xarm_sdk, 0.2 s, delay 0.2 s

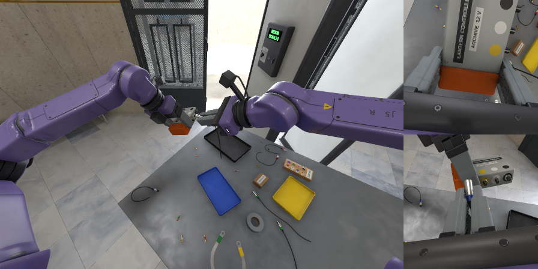R 458 -5 342, 50 69 -52, 86 -42 28, 9. L 511 79 277, 24 -46 -86, -35 -86 36, 72. Base. Head 0 44. Camera 133 0 592, 72 0 -70, 0 -100 0
right.set_servo_cartesian([457.9, -4.7, 342.2, 151.8, -54.1, 87.4])
right.set_gripper_position(81)
left.set_servo_cartesian([511.5, 79.0, 277.3, 157.1, -21.6, -13.4])
left.set_gripper_position(648)
base.move(0.0, 0.0, 0.0)
head.move(0.1, 44.0)

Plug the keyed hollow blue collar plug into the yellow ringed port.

right.set_servo_cartesian([466.9, -1.7, 363.3, 148.7, -54.1, 89.3])
right.set_gripper_position(4)
left.set_servo_cartesian([495.7, 73.1, 306.5, 168.2, -37.8, -43.2])
left.set_gripper_position(557)
